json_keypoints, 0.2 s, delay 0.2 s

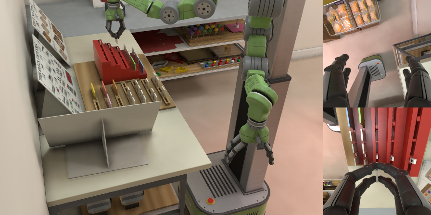R 496 -464 1030, -1 1 -100, 100 1 -1, 0, tips 19 -6 146, 18 5 146, -18 8 146, -18 -8 146. L 244 505 972, 0 0 -100, 95 -32 0, 126, tips 18 74 147, 18 -74 147, -18 -74 147, -18 74 147. Base. Camera 840 1282 1872, -26 -76 -60, -95 32 2
{"right": {"points": [496.3, -465.1, 1150.2, 485.6, -464.3, 1030.3, 505.6, -464.1, 1030.1], "thumb": [18.8, -5.8, 145.6], "index": [18.4, 5.2, 145.5], "middle": [-18.4, 7.6, 146.0], "ring": [-18.4, -8.1, 146.0]}, "left": {"points": [244.1, 505.1, 1091.5, 313.6, 482.0, 971.6, 175.3, 528.9, 971.4], "thumb": [18.4, 74.0, 146.6], "index": [18.4, -74.1, 146.5], "middle": [-18.4, -74.1, 146.5], "ring": [-18.4, 74.1, 146.5]}, "base": [0.0, 0.0, 0.000]}

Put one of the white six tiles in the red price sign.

{"right": {"points": [496.5, -465.0, 1127.7, 486.6, -465.2, 1007.7, 506.8, -465.0, 1007.7], "thumb": [18.7, 3.3, 141.0], "index": [18.4, -8.9, 138.2], "middle": [-18.4, -8.3, 137.9], "ring": [-18.4, 7.9, 138.7]}, "left": {"points": [243.8, 505.8, 1091.3, 313.3, 482.6, 971.4, 174.9, 529.5, 971.1]}, "base": [0.1, 0.1, 0.000]}
